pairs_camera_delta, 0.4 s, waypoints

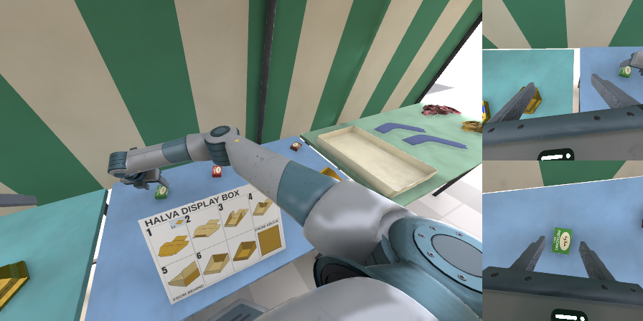R -393 119 751, -5 41 91, 99 -8 9, 78. L -601 129 385, -36 21 91, 83 -37 41, 128. Base. Head -27 42. Camera 669, 0 -74 -67

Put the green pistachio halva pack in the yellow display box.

R: position x=+0 y=+32 z=+45 rotation rx=-0.1 ry=+0.1 rz=-0.1 grip=-14 | L: position x=+0 y=+0 z=+0 | base forward=+0 left=+0 turn_left=+0.0
